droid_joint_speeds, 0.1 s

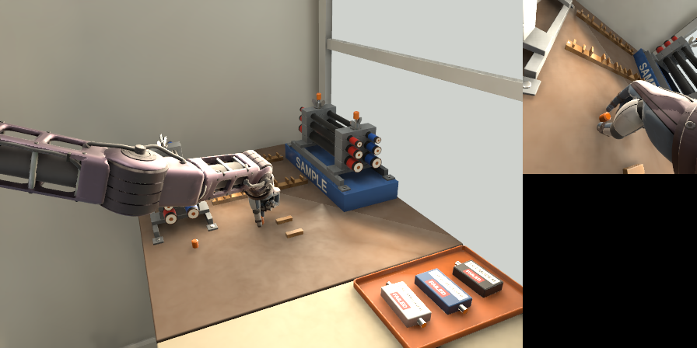R joints 65 32 -82 51 100 -40 -38, 627 -165 15, 0 0 -100, 71 70 0, 13, tips 13 21 104, 13 57 105, 5 36 63, -8 34 56, -18 33 50. Torso joints 700. Base. Camera 197 -841 529, 49 75 -44, 82 -57 -7

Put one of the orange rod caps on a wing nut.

[0.00, 0.00, 0.00, 0.00, 0.00, 0.00, 0.00, 0.89, 0.008, 0.053, 0.000, 0.002, -0.053, 0.000, 0.000, 0.000, 0.000, 0.000, 0.000, 0.000, 0.000, 0.000, 0.000, 0.000, 0.000, 0.000, 0.00]
